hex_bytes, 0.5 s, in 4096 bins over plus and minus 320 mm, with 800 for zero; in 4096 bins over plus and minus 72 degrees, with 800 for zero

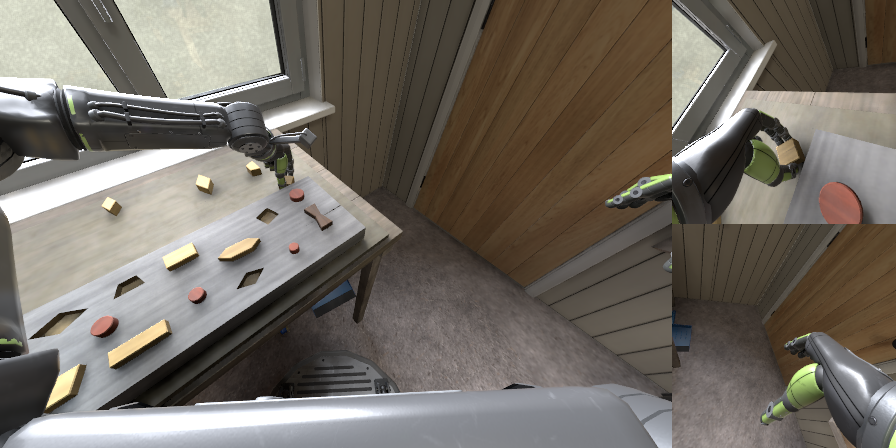R 458 266 201, 0 100 1, 12 -1 99, 96, tips 15 -12 123, 21 106 124, 4 106 125, -13 107 122, -28 104 102. L -134 389 466, 0 100 0, -4 0 -100, 32, tips 15 -20 125, 24 -67 126, 6 -68 126, -10 -40 66, -21 -39 60. Base. Head -2 51. Camera 426, 0 78 63, 100 0 0

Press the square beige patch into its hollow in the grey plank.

80180280080080080000080080080080080080080080080080080080080080080080381E6EC8017FE80EDA28197377B27F58597D97FD8607D18018007E68047F97DD800800800800800
